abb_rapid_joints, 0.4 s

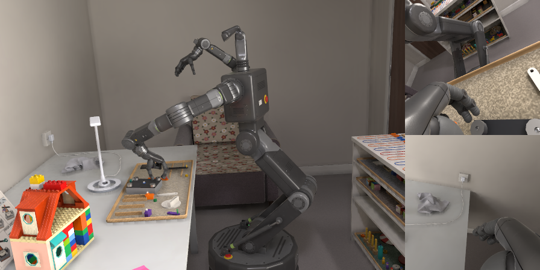R joints 106 61 -64 102 -81 82 -133, 461 -226 478, -5 41 -91, 99 12 0, 96, tips 15 -12 123, 21 106 124, 4 106 125, -13 107 122, -28 104 102. L joints 69 74 -91 81 114 -92 -136, 310 458 56, -1 0 -100, 75 67 0, 34, tips 16 -22 124, 24 -72 125, 6 -71 125, -10 -41 59, -22 -40 54. Torso joints 284. Base. Camera -649 1992 696, 41 -88 -24, -91 -40 -7
T_ROB_R: MoveAbsJ [106.5,61.3,-64.4,102.2,-81.3,82.2,-132.8], vmax, fine, tool0;
T_ROB_R: g_MoveTo 96.0;
T_ROB_R: Set_thumb [14.9,-12.0,123.1];
T_ROB_R: Set_index [21.1,105.6,124.2];
T_ROB_R: Set_middle [4.0,106.3,125.3];
T_ROB_R: Set_ring [-12.5,106.7,121.6];
T_ROB_R: Set_little [-28.1,104.4,102.2];
T_ROB_L: MoveAbsJ [68.7,74.1,-90.7,81.2,114.0,-91.6,-135.9], vmax, fine, tool0;
T_ROB_L: g_MoveTo 34.1;
T_ROB_L: Set_thumb [15.5,-22.4,124.2];
T_ROB_L: Set_index [24.1,-72.4,125.2];
T_ROB_L: Set_middle [6.3,-70.6,125.1];
T_ROB_L: Set_ring [-9.9,-41.1,59.1];
T_ROB_L: Set_little [-21.9,-40.0,53.7];
Set_torso [284.0];
Set_base [0.0,0.0,0.0];

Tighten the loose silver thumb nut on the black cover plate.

T_ROB_R: MoveAbsJ [106.6,61.2,-64.4,102.1,-81.3,82.3,-132.8], vmax, fine, tool0;
T_ROB_L: MoveAbsJ [64.3,83.6,-90.0,84.9,128.3,-71.7,-112.5], vmax, fine, tool0;
T_ROB_L: g_MoveTo 34.6;
T_ROB_L: Set_thumb [15.2,-21.5,124.2];
T_ROB_L: Set_index [24.2,-71.8,125.3];
T_ROB_L: Set_middle [6.2,-71.4,125.1];
T_ROB_L: Set_ring [-9.9,-40.5,63.3];
T_ROB_L: Set_little [-21.4,-39.3,57.8];
Set_base [0.1,0.1,0.0];
